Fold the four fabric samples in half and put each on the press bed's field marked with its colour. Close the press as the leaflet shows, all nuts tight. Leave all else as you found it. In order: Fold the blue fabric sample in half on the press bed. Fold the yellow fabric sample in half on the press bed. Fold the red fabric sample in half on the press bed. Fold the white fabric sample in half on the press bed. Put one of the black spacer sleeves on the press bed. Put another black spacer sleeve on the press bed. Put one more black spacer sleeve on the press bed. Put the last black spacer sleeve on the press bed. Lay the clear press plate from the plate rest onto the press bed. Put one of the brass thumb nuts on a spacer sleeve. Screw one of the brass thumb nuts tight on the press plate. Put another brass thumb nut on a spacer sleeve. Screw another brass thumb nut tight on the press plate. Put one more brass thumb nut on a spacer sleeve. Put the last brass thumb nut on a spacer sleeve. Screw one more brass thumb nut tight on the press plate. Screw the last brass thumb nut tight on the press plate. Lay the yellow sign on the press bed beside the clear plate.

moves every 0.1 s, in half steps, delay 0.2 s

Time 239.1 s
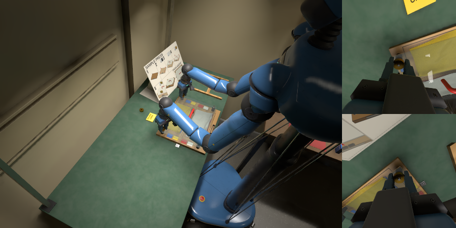C549 R540760520500600499587500550029e608700479 L505759441500600500580500559029e564711387

R502498499500578500500
R502498499500578500500
R500498500500578500500
R500498500500578500500
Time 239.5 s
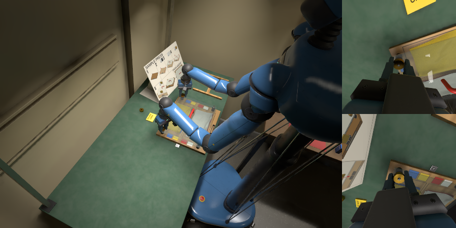C549 R540760520500600499600500492029e609700479 L505759441500600500580500559029e564711387

R500498500500576500500
R501498502500576500500
R501498502500578500500
R500498500500578500500
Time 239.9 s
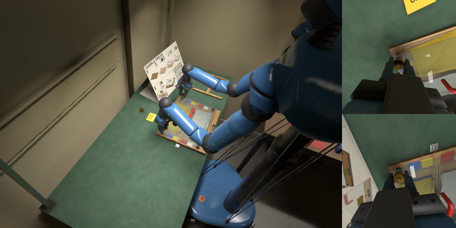C549 R540760520499600499574500432029e609700479 L505759441500600500580500559029e564711387

R502498499500578500500
R502498499500578500500
R502498499500578500500
R502498499500562500500
